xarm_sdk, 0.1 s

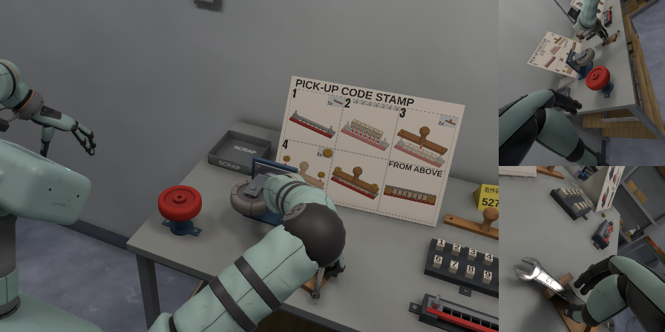R 575 -366 878, 0 0 -100, -3 -100 0, 25, tips 13 20 104, 18 58 106, 3 58 105. L 480 200 1056, -1 0 -100, -64 76 0, 81, tips 13 10 103, 18 -89 104, 3 -90 105. Base. Camera -156 -493 1682, 74 31 -60, 41 -91 3
right.set_servo_cartesian([575.0, -365.7, 877.8, -179.7, -0.1, -1.7])
right.set_gripper_position(264)
right.move_thumb(12.6, 20.5, 104.2)
right.move_index(17.8, 57.9, 105.6)
right.move_middle(3.3, 58.2, 105.4)
left.set_servo_cartesian([479.8, 200.5, 1055.8, 179.8, -0.3, -139.9])
left.set_gripper_position(850)
left.move_thumb(12.7, 10.4, 103.3)
left.move_index(17.8, -89.1, 104.2)
left.move_middle(3.4, -89.6, 105.2)
base.move(0.0, 0.0, 0.0)

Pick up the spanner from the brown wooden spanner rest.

right.set_servo_cartesian([575.3, -364.4, 876.2, -179.8, -0.1, 0.8])
right.set_gripper_position(261)
right.move_thumb(12.9, 20.8, 104.3)
right.move_index(17.7, 58.6, 105.6)
right.move_middle(3.3, 59.0, 105.3)
left.set_servo_cartesian([479.8, 200.6, 1055.8, 179.8, -0.3, -139.9])
left.move_thumb(12.7, 10.3, 103.3)
left.move_index(17.8, -89.0, 104.3)
base.move(0.1, 0.0, 0.0)
